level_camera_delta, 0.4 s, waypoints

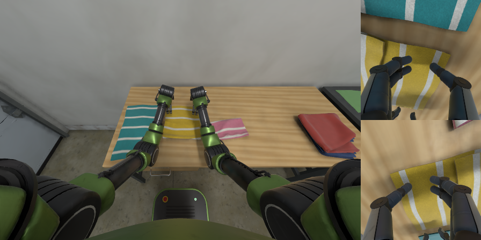R 112 687 575, 0 100 -2, -19 -2 -98, 36, tips 0 -27 145, 12 26 147, -12 27 146. L -85 687 587, 0 100 -2, -12 2 99, 36, tips 0 27 145, 12 -26 146, -12 -26 146. Base. Head 0 54. Camera 1534, 0 82 58, 100 0 0

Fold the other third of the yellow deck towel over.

R498507550501500500501t500500501i500500500m500500500 L501507553502499500501t500500500i500500500m500500500 E499500
